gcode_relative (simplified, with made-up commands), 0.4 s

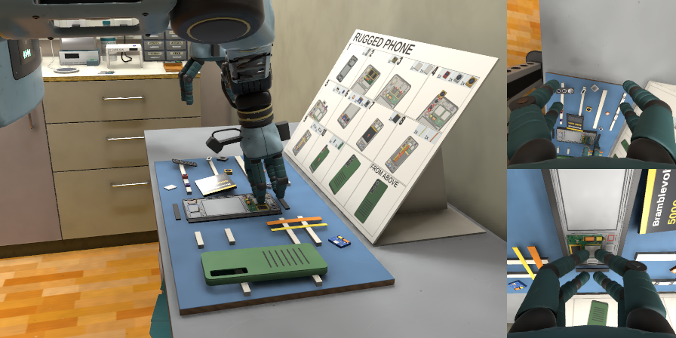R 487 1 35, 19 0 -98, 0 100 0, 6, tips 18 -10 130, 19 12 131, -19 10 130, -19 -10 130. L 429 296 149, 0 0 -100, 98 18 0, 88, tips 19 51 131, 19 -52 131, -19 -52 131, -19 52 131. Base. Camera 263 -749 384, 23 90 -36, 97 -24 2

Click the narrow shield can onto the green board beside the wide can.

T1 G91 G1 X-1.1 Y0.6 Z13.4 A0.0 B0.0 C0.0 S10.3
T1 M100 (middle) 0.0 -1.2 -0.7
T1 M100 (ring) 0.0 2.1 -0.3
T2 G91 G1 X-15.0 Y-23.3 Z-0.5 A-1.1 B0.0 C-8.4 S43.6
T2 M100 (thumb) 0.0 -17.6 -19.0
T2 M100 (index) 0.0 18.6 -18.3
T2 M100 (middle) 0.0 18.7 -18.3
T2 M100 (ring) 0.0 -18.7 -18.3
